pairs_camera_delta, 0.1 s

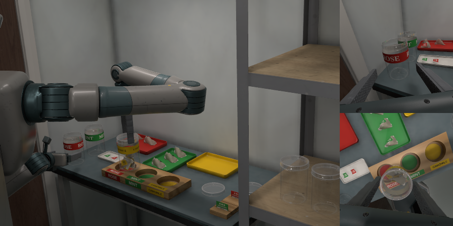R -163 91 1916, 6 95 32, 28 29 -91, 86. L -436 174 2056, 22 -6 97, 97 1 -22, 106. Base. Camera 871, -6 -95 -32

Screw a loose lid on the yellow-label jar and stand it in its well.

R: position x=+58 y=+11 z=-43 rotation rx=-0.3 ry=+0.1 rz=-0.2 grip=-21 | L: position x=+0 y=+0 z=+0 | base forward=+0 left=+0 turn_left=+0.0
